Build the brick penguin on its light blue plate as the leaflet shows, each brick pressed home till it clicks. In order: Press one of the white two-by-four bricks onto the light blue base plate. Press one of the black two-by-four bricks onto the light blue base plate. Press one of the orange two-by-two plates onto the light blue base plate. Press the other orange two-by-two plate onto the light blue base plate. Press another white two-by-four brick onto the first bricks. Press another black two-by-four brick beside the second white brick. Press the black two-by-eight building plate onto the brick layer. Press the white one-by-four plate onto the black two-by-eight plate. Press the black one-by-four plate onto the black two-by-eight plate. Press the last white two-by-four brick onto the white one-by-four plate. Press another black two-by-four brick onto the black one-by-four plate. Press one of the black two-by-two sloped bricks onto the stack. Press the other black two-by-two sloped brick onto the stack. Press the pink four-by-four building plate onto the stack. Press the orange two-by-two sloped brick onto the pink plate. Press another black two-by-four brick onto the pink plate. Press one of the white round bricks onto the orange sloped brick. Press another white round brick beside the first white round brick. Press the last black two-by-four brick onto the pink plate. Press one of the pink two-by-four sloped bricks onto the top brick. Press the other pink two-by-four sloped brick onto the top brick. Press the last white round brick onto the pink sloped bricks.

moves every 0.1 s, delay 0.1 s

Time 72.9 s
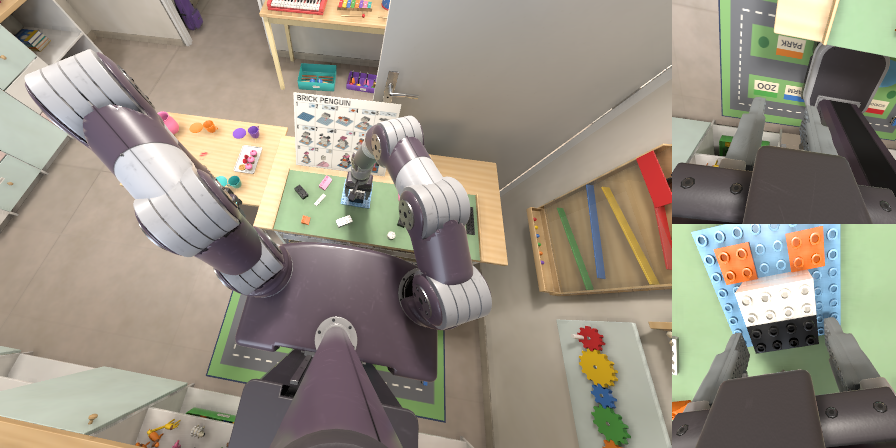C569 R523702361500600500598500482073e533583326 L416670320500600500599500484036e429547305

R539476491500500500460
R557495488499499500472
R565504486
R565506486
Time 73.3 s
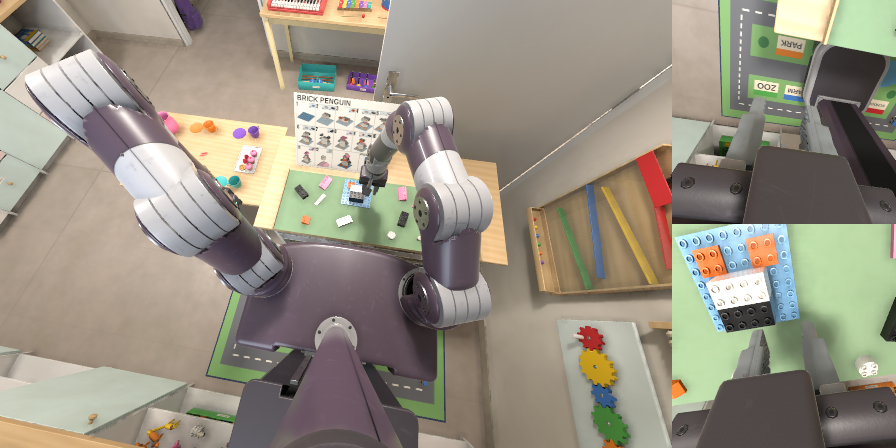C569 R540693358500600500598500483031e546575325 L416670320500600500599500484036e429547306

R565506486
R565506485
R565506486
R565506486
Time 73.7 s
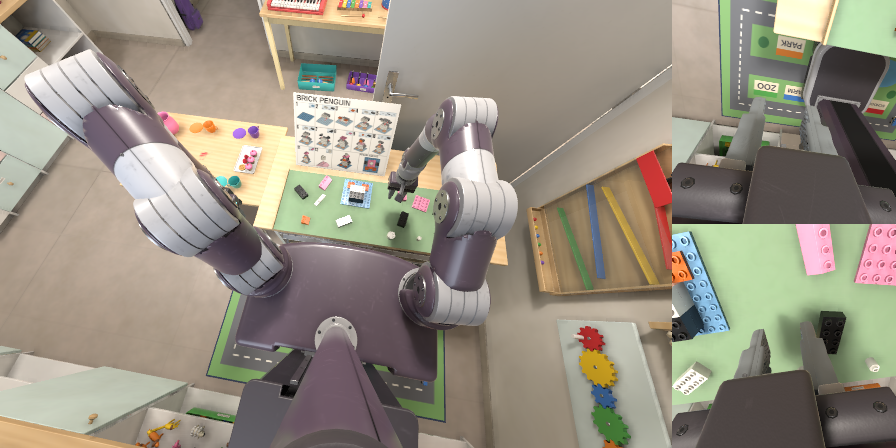C569 R567696352499600500599501483031e565575324 L416670320500600500599500484036e429547305

R564506486500499499500
R564506486
R564506486
R565506486
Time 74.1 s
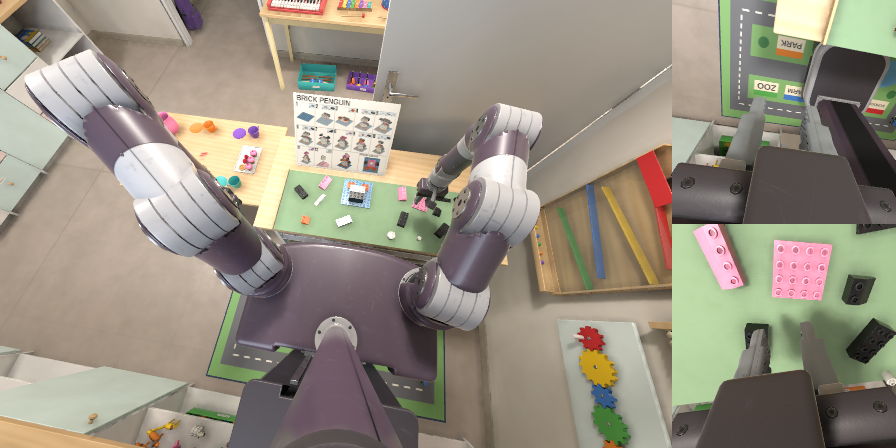C569 R592698347499600500599501484031e583578319 L416670320500600500599500484036e429547305

R565506487
R565507486
R564508486500499499500
R562508486
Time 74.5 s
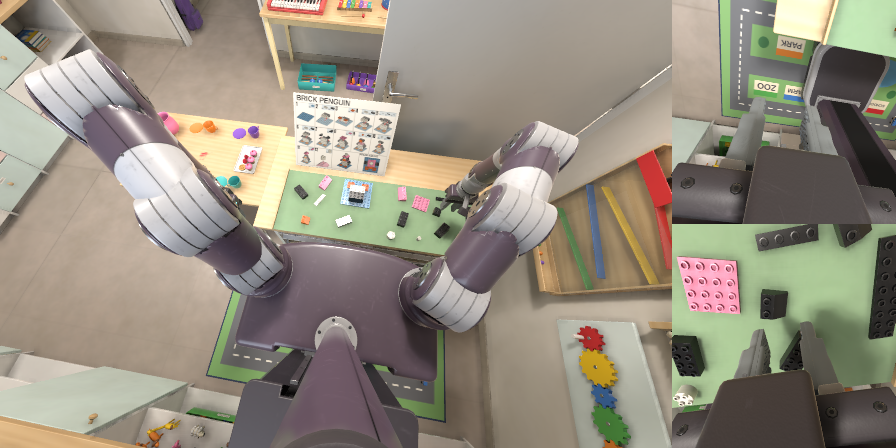C569 R622700341499600500599501484031e598585312 L416670320500600500599500484036e428547305

R556508488
R547509490501500499500
R532509493
R518507496
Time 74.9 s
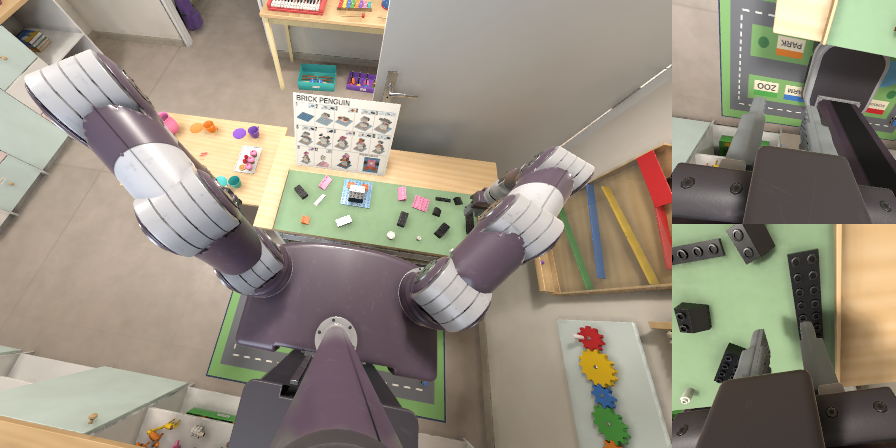C569 R640703337499600500599501485031e608593307 L416670320500600500599500484036e428547306

R508504498
hold
hold
hold
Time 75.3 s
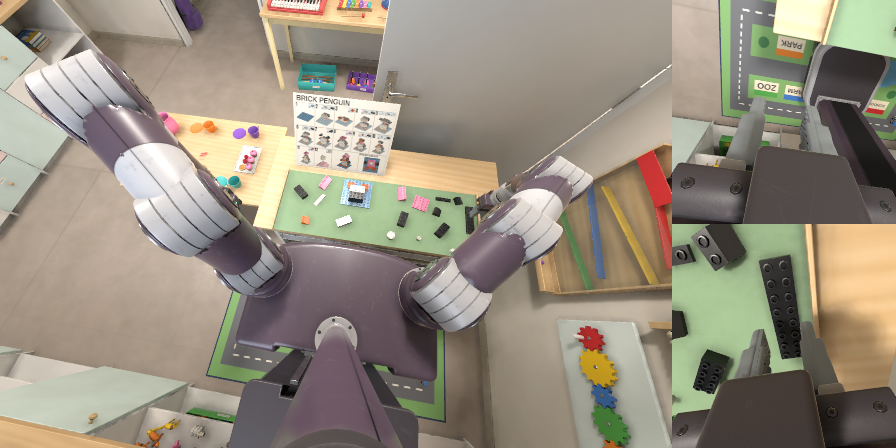C569 R643704336500600500599500485031e609595306 L416670320500600500599500484036e428547306

hold
hold
R499500500
R498500500
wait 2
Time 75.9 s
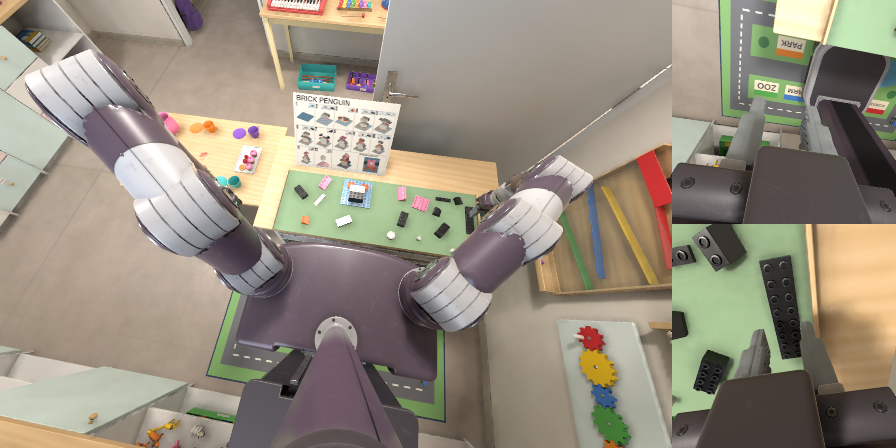C569 R643704336500600500599500485031e609594306 L416670320500600500599500484036e428547306

hold
R501510499
R501520498
R501525498500501500500
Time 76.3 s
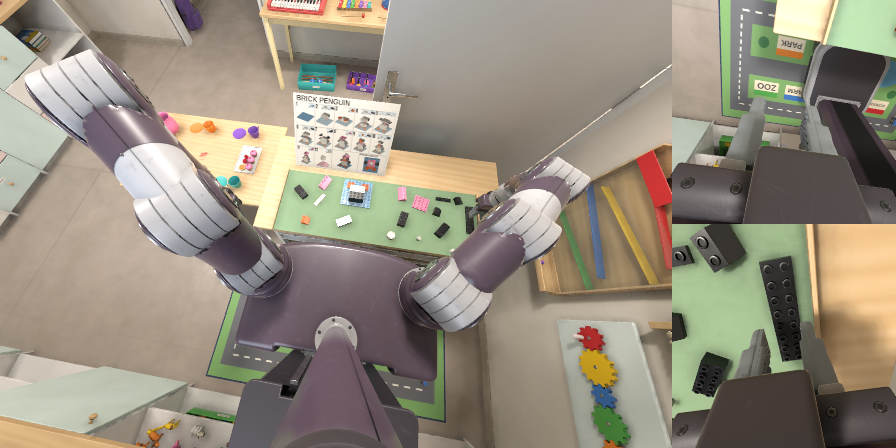C569 R643709336500600500599500485031e609598307 L416670320500600500599500484036e428547306

R501523499
R501516499
R500510499
hold
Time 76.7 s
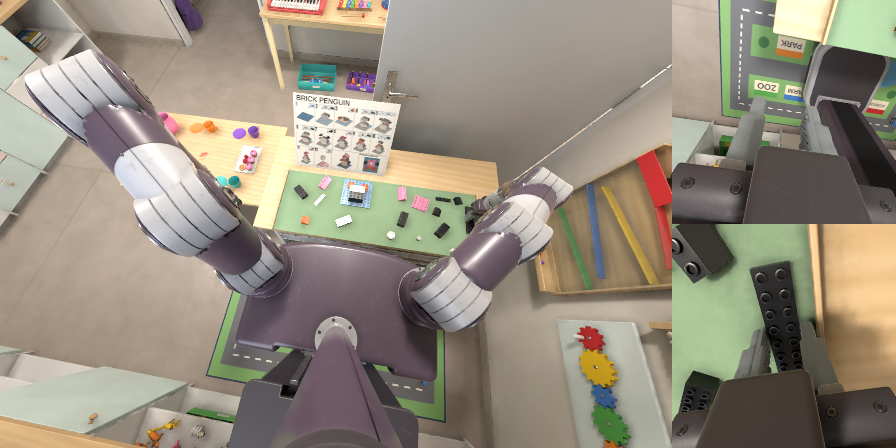C569 R643715336500600500599500484031e609605306 L416670320500600500599500484036e428547305

hold
hold
R500501499500500500469
hold
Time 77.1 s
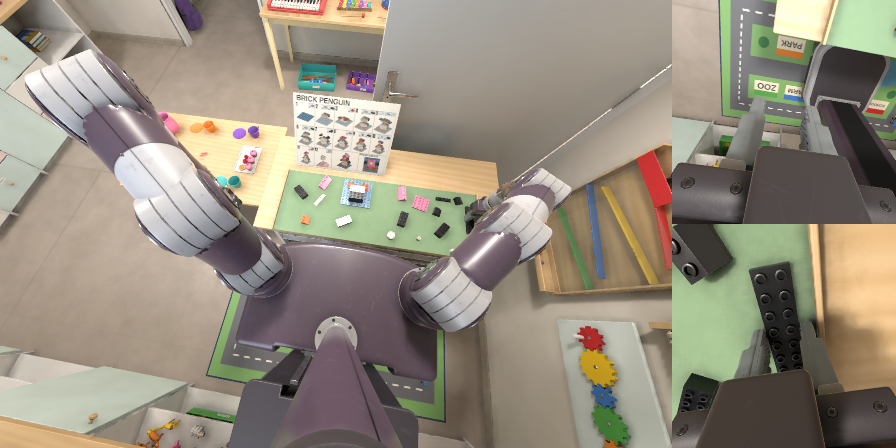C569 R643715336500600500599500484025e609605307 L416670320500600500599500484036e428547306

hold
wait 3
R497490500500496500500
R491480502500492500500
R474475506500486500500
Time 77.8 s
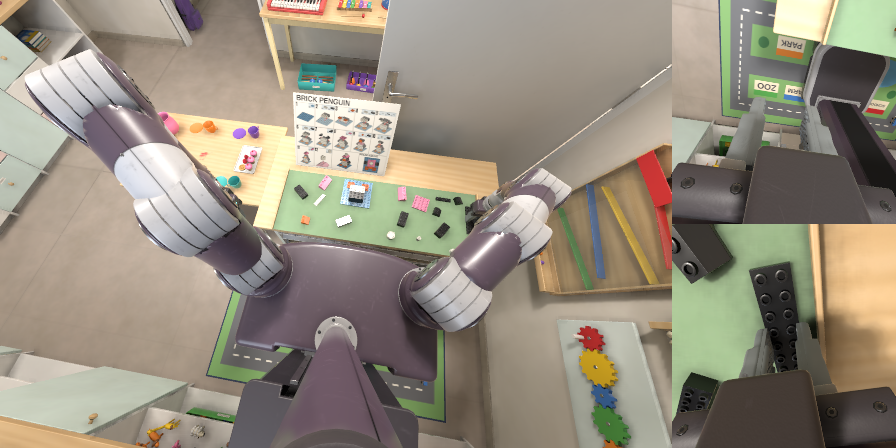C569 R642711337500600500599500489025e608601307 L416670320500600500599500484036e428547305

R455478510500481500500
R441484513500477500500
R436492514499476501500
R435497514499477501500
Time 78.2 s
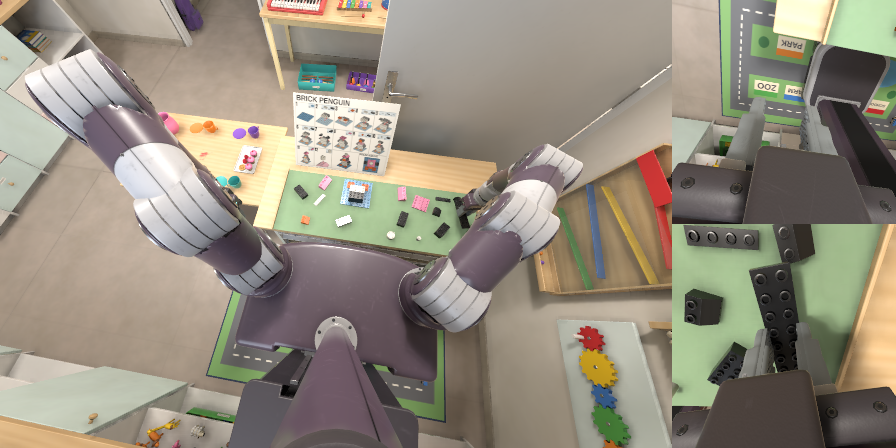C569 R624705341501600500599499515025e598588314 L416670320500600500599500484036e428547306

R435498515500477501500
R435497514500476501500
R435497514500476501500
R435497515500476501500
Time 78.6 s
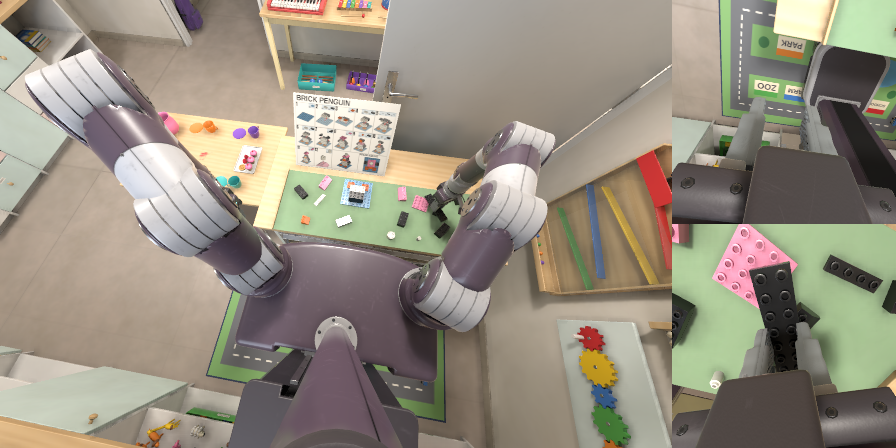C569 R597703348501600500588499547025e581583321 L416670320500600500599500484036e429547305

R434498515500476501500
R435498515500477501500
R435498515500477501500
R435497515500476502500
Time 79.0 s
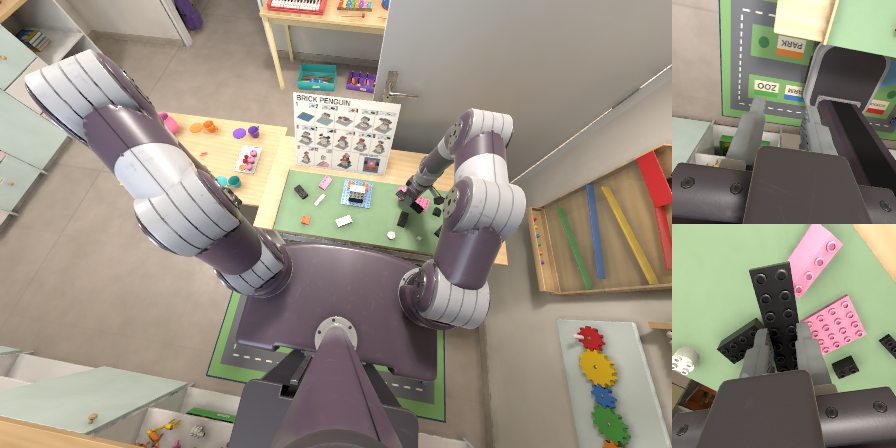C569 R567702355501600500565499576025e562582326 L416670320500600500599500484036e429547305

R435497515500476502500
R435497515501477501500
R436498515501477501500
R441499514500478501500
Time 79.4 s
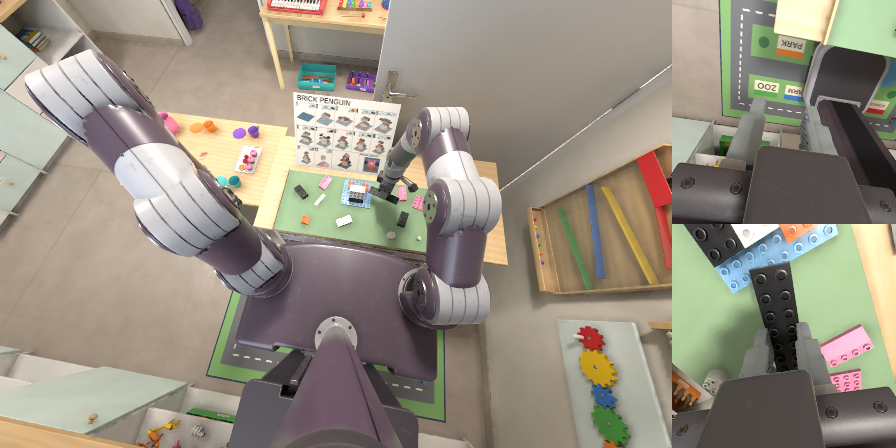C569 R544700361501600500540500592025e543583327 L416670320500600500599500484036e429547305

R449499512500481501500
R463501508500489501500
R477502505
R489502503501499501500
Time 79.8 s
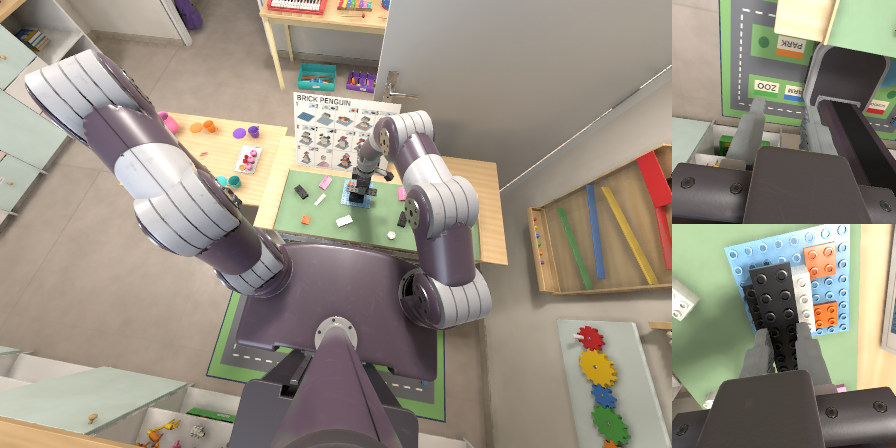C569 R525700366501600500519500598025e534586327 L416670320500600500599500484036e429547305

hold
hold
R500501499
hold
